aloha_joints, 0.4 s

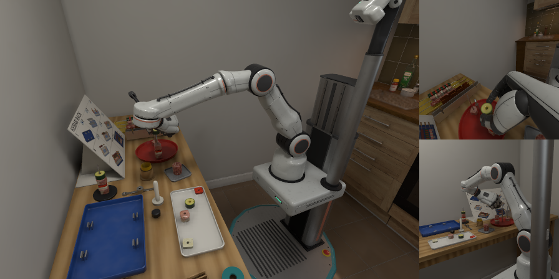R joints 6 30 77 -90 119 134, 611 -290 1013, 23 -65 -72, -94 -34 1, 16, tips 21 40 177, 21 92 178, 10 64 89, -14 61 80, -31 59 72. Torso joints 397. Base. Camera 768 667 1481, -36 -80 -48, -91 41 0
[0.104, 0.524, 1.352, -1.578, 2.085, 2.336, 0.12, 0.021, 0.040, 0.177, 0.021, 0.092, 0.178, 0.010, 0.064, 0.089, -0.014, 0.061, 0.080, -0.031, 0.059, 0.072, 0.397, 0.000, 0.000, 0.000]

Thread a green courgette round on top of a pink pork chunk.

[0.104, 0.555, 1.414, -1.522, 1.990, 2.459, 0.01, 0.022, 0.050, 0.175, 0.023, 0.082, 0.175, 0.010, 0.064, 0.089, -0.014, 0.060, 0.080, -0.030, 0.059, 0.073, 0.397, 0.000, 0.000, 0.000]
